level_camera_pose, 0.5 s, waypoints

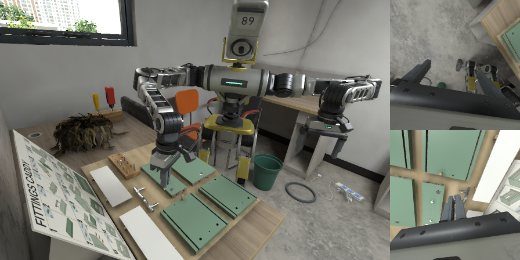R -72 429 497, -6 100 -2, -36 -4 -93, 5. L 455 342 593, 0 100 0, -97 0 24, 110. Base. Camera 533, 3 43 90, 100 -6 0
R482607374494600498464496407005 L614585398500600500403500524110 B500500500

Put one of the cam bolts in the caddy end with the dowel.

R491616369500600499470500405000 L614586398
